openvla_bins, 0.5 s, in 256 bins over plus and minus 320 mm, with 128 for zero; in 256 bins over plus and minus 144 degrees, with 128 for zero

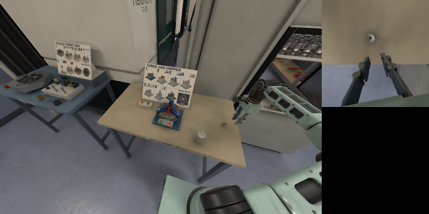R 511 87 725, 0 69 72, 5 -72 69, 33. Base. Head 17 47. Camera 659, 0 -69 -73

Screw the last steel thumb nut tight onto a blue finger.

114 132 132 128 128 128 81 128 128 128 128 128
